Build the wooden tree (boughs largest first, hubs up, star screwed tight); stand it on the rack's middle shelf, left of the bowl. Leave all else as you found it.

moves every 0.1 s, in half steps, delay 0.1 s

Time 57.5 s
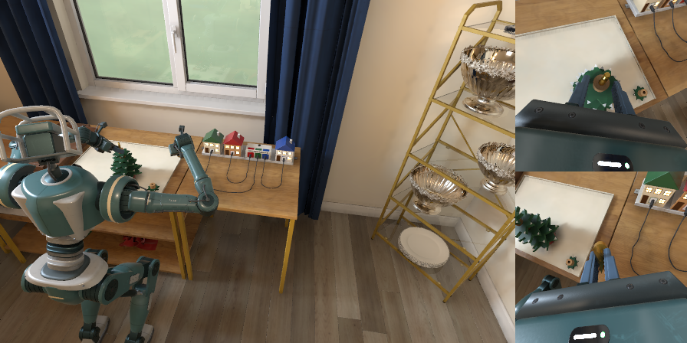C539 R414731568473574562592500540012e459725474 L333742585545573552576500435041e236719555

L494484481
L492474462
L507476433
L529490413
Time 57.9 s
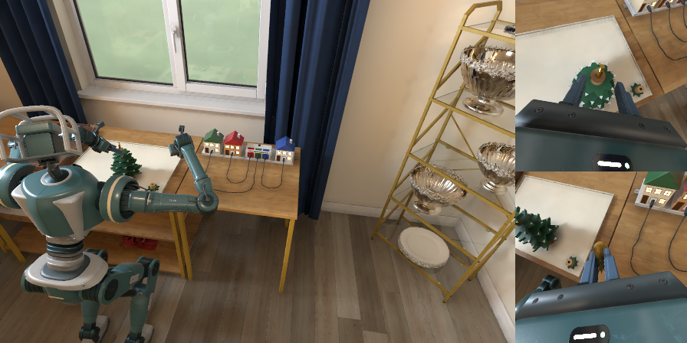C539 R413731568473574562592500540012e459725474 L332738579545573552576500435052e235718554

L552512411
L565534420e585496528
L571556439e590514525
L573570458e587530518
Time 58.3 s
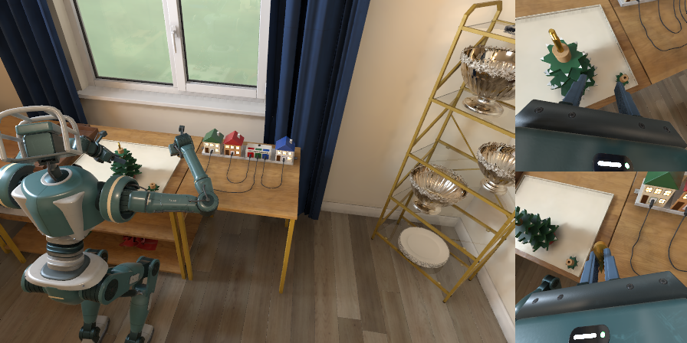C539 R414731568474574562592500539012e459725474 L343742562545573552576500435052e248716559

Re499500503 L573582472e584544510
L572584479
L569586482500500500500
R500496500500500500500 L566580486
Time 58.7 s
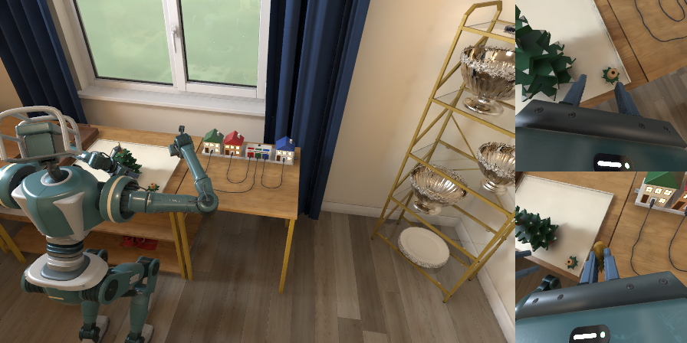C539 R414732568474574562592500540012e459726474 L358759556544573552576500435052e266724561

R500498500 L553568491
L539548498
L520524500
hold
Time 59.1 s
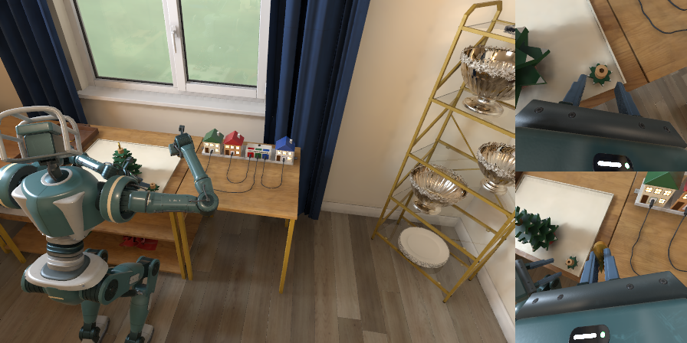C539 R414731568474574561592500540012e459726475 L368771554544573552576500435052e277733560

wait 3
L500500500
hold
hold
L507512510500500500492e500500500
L514524520e504504498
